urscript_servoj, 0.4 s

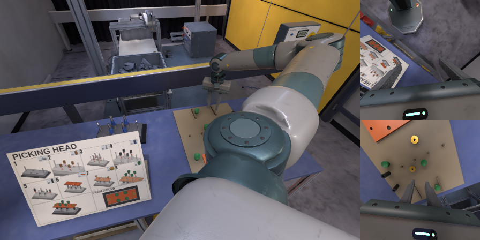R joints 78 109 -102 96 -92 65 -109, 256 -778 133, 1 -6 -100, 99 12 0, 34. L joints 85 35 -63 120 -82 113 -95, 498 155 367, 0 0 -100, 0 100 0, 128. Torso joints 814. Base. Head -62 45. Camera 91 -75 722, 33 -63 -70, -89 -46 0
servoj([1.3652, 1.9071, -1.7796, 1.6764, -1.6056, 1.1418, -1.9045]) # right
rq_move(186) # right
servoj([1.4760, 0.6084, -1.0940, 2.0864, -1.4249, 1.9751, -1.6524]) # left
rq_move(0) # left
set_torso([0.814])
set_base([0.000, 0.000, 0.0000])
set_head([-1.0888, 0.7785])

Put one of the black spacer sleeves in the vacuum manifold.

servoj([1.4007, 1.9538, -1.8879, 1.3996, -1.4322, 1.1076, -2.0884]) # right
servoj([1.4788, 0.6075, -1.0931, 2.0841, -1.4224, 1.9770, -1.6527]) # left
set_torso([0.812])
set_base([0.000, 0.000, 0.0003])
